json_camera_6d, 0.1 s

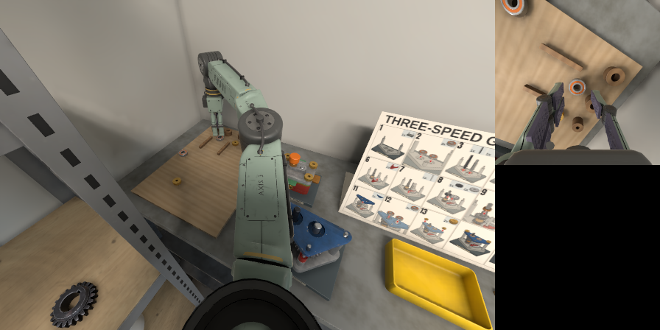R -121 -156 773, -1 72 69, -4 -69 72, 45. Base. Head 3 44. Camera 493, 0 -72 -69
{"arm": {"position": [-0.121, -0.156, 0.773], "rotation": [-0.999, 0.024, -0.032, -0.040, -0.694, 0.718], "gripper": 0.045}, "base": [0.000, 0.000, 0.000], "head": [0.054, 0.766]}

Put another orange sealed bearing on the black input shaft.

{"arm": {"position": [-0.121, -0.149, 0.779], "rotation": [-0.999, 0.023, -0.032, -0.039, -0.695, 0.718], "gripper": 0.045}, "base": [0.000, 0.000, 0.000], "head": [0.054, 0.766]}
